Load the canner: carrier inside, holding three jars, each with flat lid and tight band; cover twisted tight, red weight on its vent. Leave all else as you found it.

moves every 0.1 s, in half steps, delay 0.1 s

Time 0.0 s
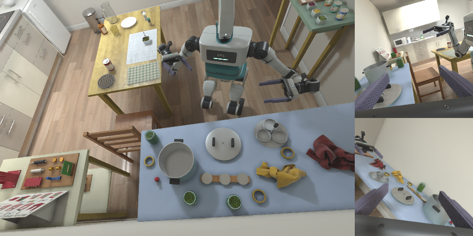C560 R468719453553507416422464448128e433787528 L584737410400507503504513599128e653779467

hold
Le513488509
Le532470521
Le543458526
Le543452526
Le538450526
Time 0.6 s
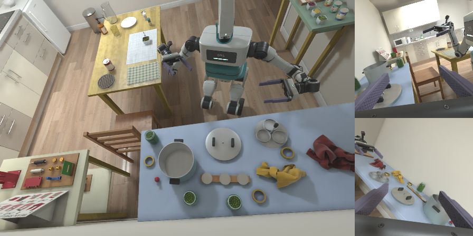C560 R468719453553507416422464448128e433787528 L584737410400507503504513599128e659774471

Le533450522
Le531452518
Le528452516
Le523454516
Le520452513
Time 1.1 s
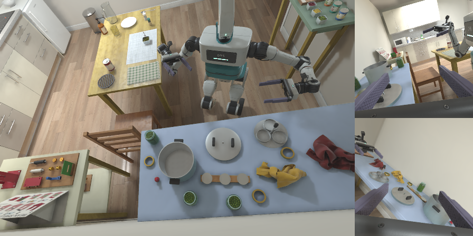C560 R468719453553507416422464448128e433787528 L584737410400507503503513599128e669758477

Le518454512
Le516454508
Le513458506
Le508470503
hold
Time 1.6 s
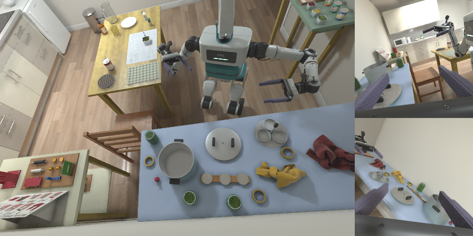C560 R468719453553507416422464448128e433787528 L584737410400507503504513599128e672748479

hold
hold
L502502494501494498460
L503502485501488496460
L503502473502480494460e497518515
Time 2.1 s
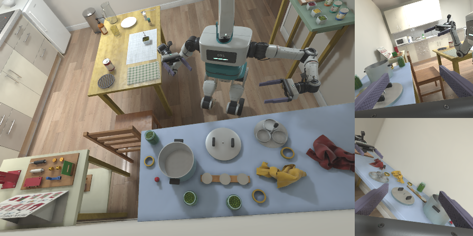C560 R468719453553507416422464448128e433787528 L585737409400508498499513599128e673747480

L505502465502472489500e495528518
L507502457502466489460e494526520
L509502455504464491467e494522520
L510504456505464489500e496516517
L509504458505464489500e497512512
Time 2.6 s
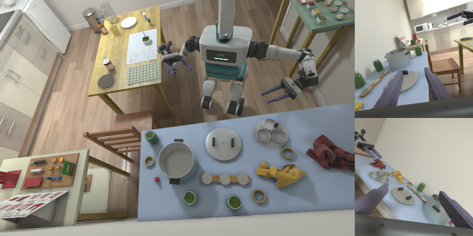C560 R468719453553507416422464448128e433787528 L586738399406517472474511596055e672752484

L509504458507464490500e499506509
L512504457508466491500e501500503
L512504457508466491500e502494497
L512504457508464491500e503490492
L512504460508464491500e503486488
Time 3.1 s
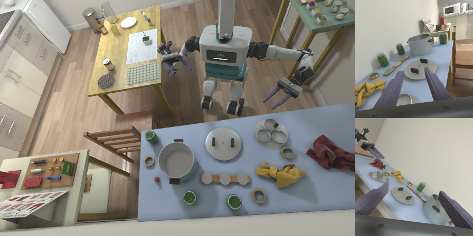C560 R468719453553507416422464448128e433787528 L589739387422528445445509583055e671753485

L512504460509464494500e502488479
L514504458509464494500e503484473
L515504460511464495500
L516502462511464495500
L516504462511464495500
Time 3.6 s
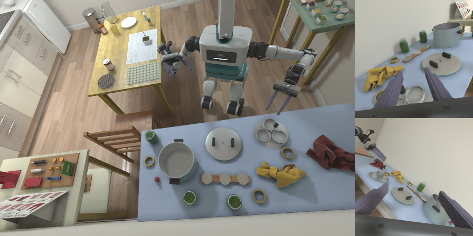C560 R468719453553507416422464448128e433787528 L593740375448539424419507558055e673746477

L517502461512464496500
L516502462511464498500
L515502464510464500500
L514504466512464501500
L515510471512464501500
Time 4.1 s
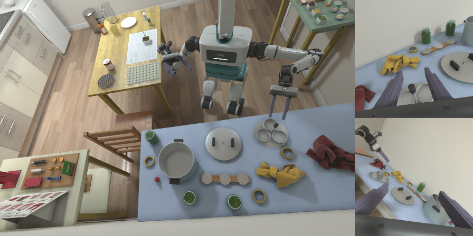C560 R468719453553507415422464448128e433787528 L597741365476549416404504529055e671733462

L515518478512464501500
L512526486512464501500
L509532494512464501500
L508536498511466502500
L508534498509468504500
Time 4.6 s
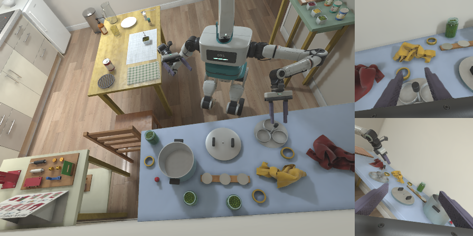C560 R468719453553507415422464448128e433787528 L600748362504558418400501496055e664720449

L506526499508476503500e474462470
L503516499506484502500e482470480
L502506501503492502500e491484492
hold
hold
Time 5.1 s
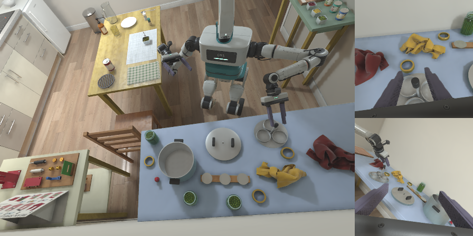C560 R468719453553507416422464448128e433787528 L601752361514561422402500483055e660714444

hold
L500506500
L500512500
L500522500
L500528500
L500530500
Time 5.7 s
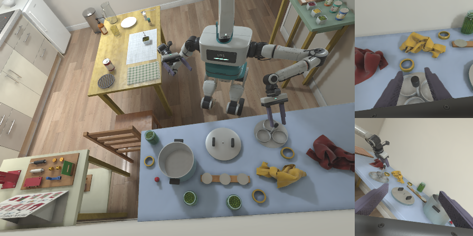C560 R468719453553507416422464448128e433787528 L601755361513562422401500483055e660715444

L499530502
L500524500
L500516500e497492501
Le497490501
hold
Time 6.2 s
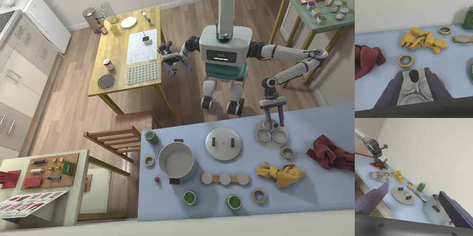C560 R468719453553507416422464448128e433787528 L601762361513561422401500483055e660715444

L500500500
L500500500500500500460
L500500500500500500460
L500500500500500500460
hold
hold
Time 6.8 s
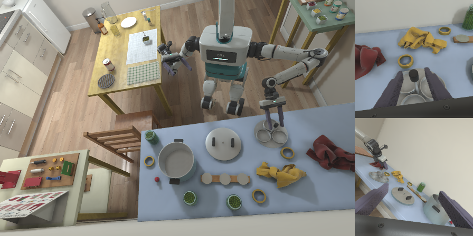C560 R468719453553507416422464448128e433787528 L601762361513561422401500483051e660715444

L500500500500500500460
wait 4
L500494500
L500490500
L500480500
L498474499
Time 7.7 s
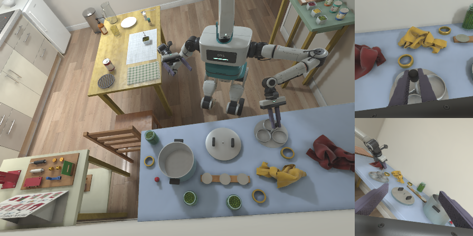C560 R468719453553507416422464448128e433787528 L601762362513562423401500483021e660715444

L498478499
L500482500
hold
L499494502
hold
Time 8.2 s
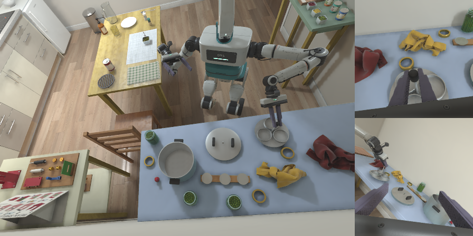C560 R468719453553507416422464448128e433787528 L601757361513562422401500483021e660714445

hold
R500496500 L500494500
R500488500e500488500 L500484500e500490500
R499474502e502476501 L499470502e500474500
R499462502e502464501 L499460502e500462500
R500454500e494454498 L499450502e500456500
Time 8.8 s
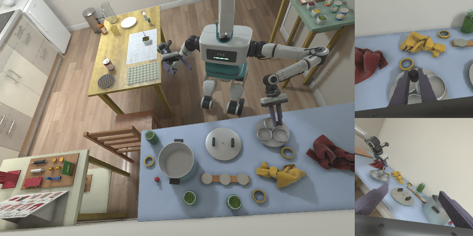C560 R468715453553507416422464448128e432782528 L601753361513562422401500483021e660709445

R500450500e491450496 L500446500e500456500
R499452502e494452498 L500450500e500458500
R502458501e500458500 L500456500e500458500
R502460501e502460501 L502458501e500458500
R500460500e502460501 L499456502e500460500
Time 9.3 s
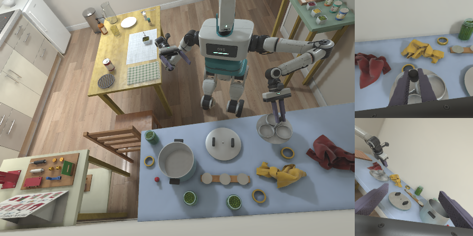C560 R468702453553507416423464448128e431769527 L601740361513562422401500483021e660697445

R499460502e502460501 L499458502e500460500
R499460502e500460500 L500458500e500458500
R500460500e500462500 L500458500e500460500
R500462500e503462499 L499458502e500460500
R500462500e503462499 L501460503e500460500
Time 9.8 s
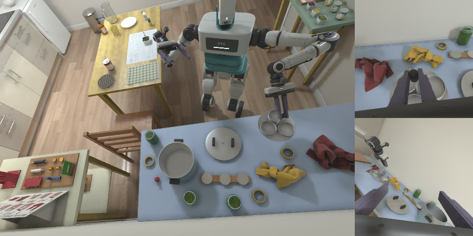C560 R468690453553507416422464448128e431758527 L601729361513562422401500483021e660686445

R499462502e502462501 L502458501e500460500
R499466502e508468503 L500464500e500462500
R500478500e512478503 L499476502e499470497
L499490502
hold
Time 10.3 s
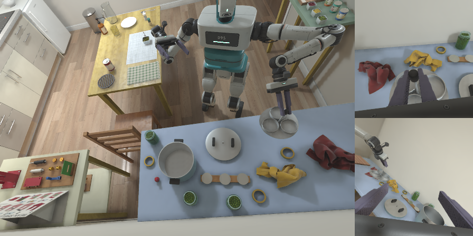C560 R468682453553507416423464448128e433751528 L601721361513561422401500483021e660677445

hold
R499498502
hold
B500500498
B500500489
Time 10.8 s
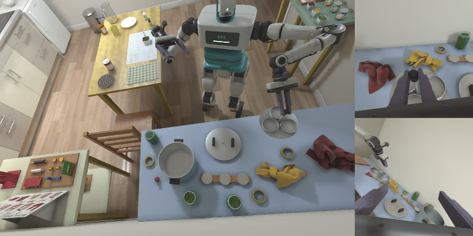C560 R468683453553507416422464448128e433751528 L601721361513562422401500483021e660678445

B500500473
L497496501 B500500456
R496500502 L494496501 B500500443
B500500438
B500500440
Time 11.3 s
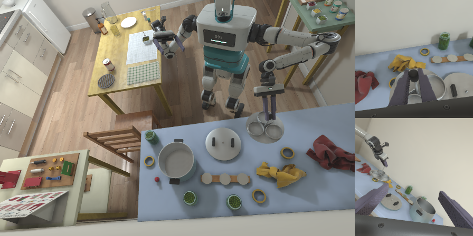C560 R457683467538507408415464462128e436751547 L572721354500562421400500500021e645677426

B500500448
B500500461
B500500478
R503498499 L503498499 B502500494
L504498501 B510500501
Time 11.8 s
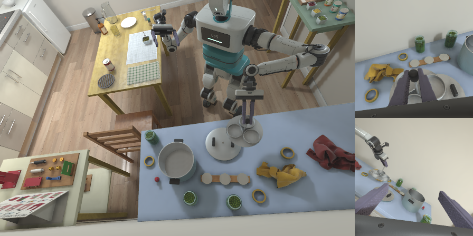C560 R451683479526507404411464473128e440751560 L551721352490562422401500512021e633677414

R501500498 B521500502
B532500500
B541500500
B549500500
B556500500
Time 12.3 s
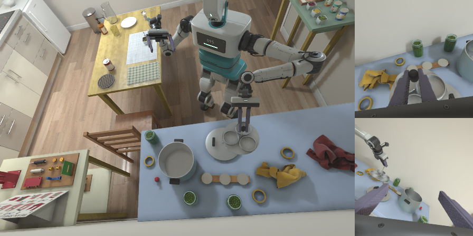C560 R441682464526507404411464473128e428751545 L542721338490561422401500512021e622678400

B562500500
B565500500
B566500500
B565500500
B563500500
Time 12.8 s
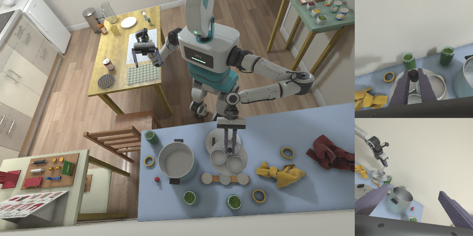C560 R421683438527507404411464473128e412751523 L522721312490562422401500512021e605678377

B560500500
B554500500
B547500500
B538500500
B529500500
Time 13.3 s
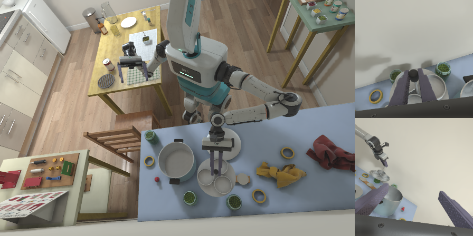C560 R403683414527507404411464473128e393751497 L504721288491562422401500512021e587677352

B518500500
B508500500
B501500507
B499500520
L503496502 B499500535
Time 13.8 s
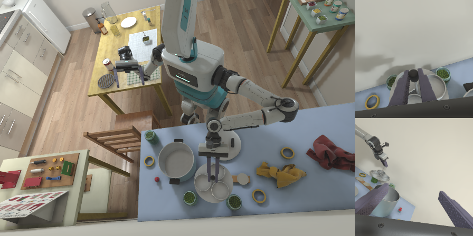C560 R400682407529507405412464470128e386751488 L505721283493562422400500509021e584677348

R501500498 L503498499 B500500548
R501500498 L503498499 B501500558
B501500566
L502498501 B500500571
B500500572
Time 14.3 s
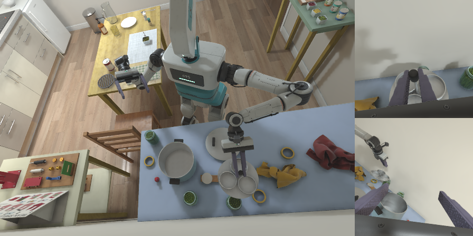C560 R411683389547507412419464454128e382751469 L538721288508562422401500490021e601678365

R502498501 B500500569
B500500563
B500500554
B500500542
R496500502 L497496501 B500500528
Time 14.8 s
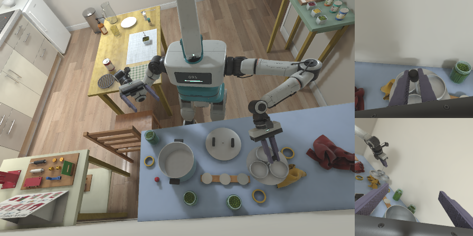C560 R430682370568507427433464435128e381751437 L577721305527562426406500465021e620678398

B500500514
L496496499
hold
R499500502
hold
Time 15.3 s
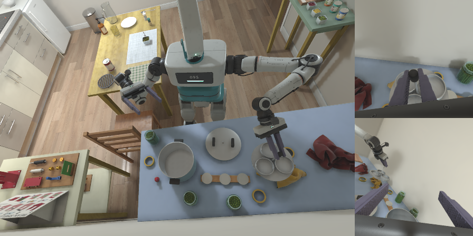C560 R431682369569507428435464433128e381751435 L580721307529562427407500463021e621678401

hold
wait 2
Le498486503
Le495474504
Le492468504
L499498502e491466503
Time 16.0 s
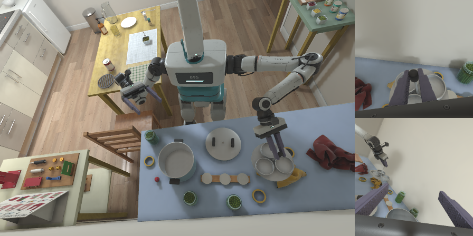C560 R431682369569507428435464433128e381751435 L580721307529561427407500463021e621675401

Le489462505
Le487456505
Le484454506
Le487460508
L499498504500506500500
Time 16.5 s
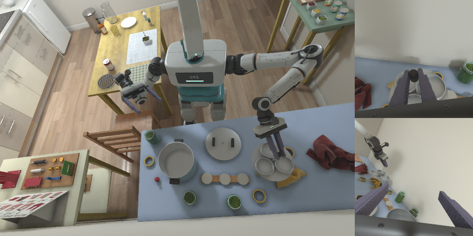C560 R431682369569507428435464433128e382751435 L580721307529561427407500463021e617662403

L498498506500514500500e518520527
L498498511500524500500
L495496511500528500500
L491498510500528500500
L489498509498528499500
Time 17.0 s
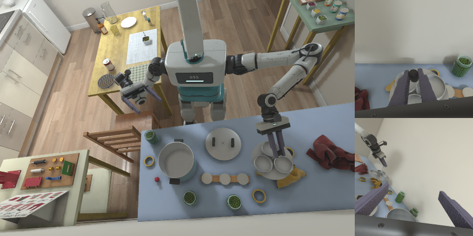C560 R431682369569507428435464433128e381751435 L580721309517562423402500478021e624673411

L483496510498530499500e512682511
L481496511499534502500e491668506
L483498510499536502500e482622512
L483498510498536499500
L476498510498536499500
